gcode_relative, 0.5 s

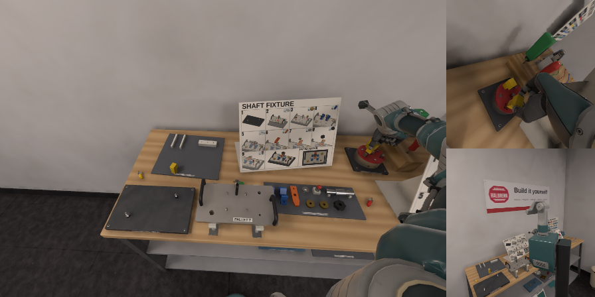R 400 -800 122, -2 -2 -100, 4 -100 2, 12, tips 15 27 124, 16 65 125, 6 45 63, -10 43 56, -22 42 51. Base. Head -20 47. Camera 127 -35 664, 64 -23 -73, -34 -94 0

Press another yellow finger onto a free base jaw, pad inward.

G91 G1 X-0.6 Y0.0 Z-3.8 A1.1 B-0.3 C-1.8 S0.0
